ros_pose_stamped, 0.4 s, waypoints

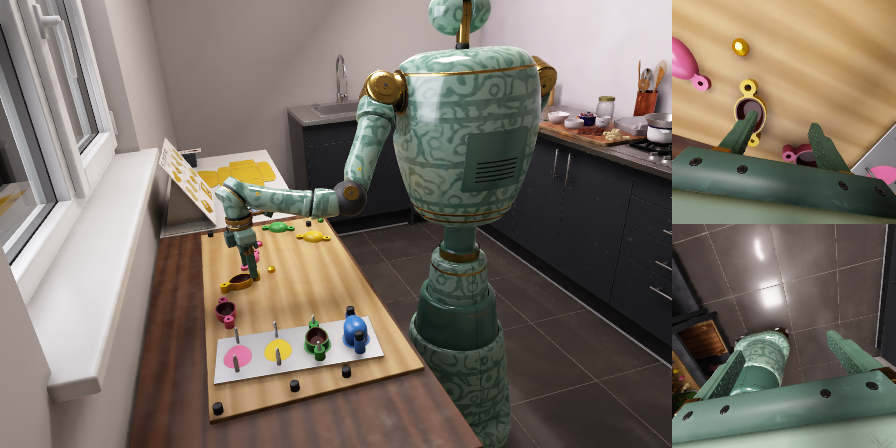R 434 -279 104, 0 0 -100, 0 -100 0, 110. L -72 665 89, 0 -5 -100, -99 -16 1, 68. Base. Camera -1219 704 695, 89 -22 -40, -27 -96 -6
right_pose: {position: {x: 0.4340, y: -0.2793, z: 0.1038}, orientation: {x: 1.000, y: 0.000, z: 0.000, w: 0.001}}
right_gripper: {position: 0.1100}
left_pose: {position: {x: -0.0716, y: 0.6651, z: 0.0893}, orientation: {x: 0.763, y: -0.646, z: 0.015, w: 0.020}}
left_gripper: {position: 0.0684}
base: {forward: 0.0000, left: 0.0000, turn_left: 0.000}

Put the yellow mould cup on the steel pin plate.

right_pose: {position: {x: 0.4344, y: -0.2789, z: 0.1039}, orientation: {x: 1.000, y: 0.000, z: 0.000, w: 0.000}}
left_pose: {position: {x: -0.0235, y: 0.6905, z: 0.0725}, orientation: {x: 0.827, y: -0.563, z: -0.008, w: -0.005}}
base: {forward: 0.0001, left: 0.0000, turn_left: 0.000}
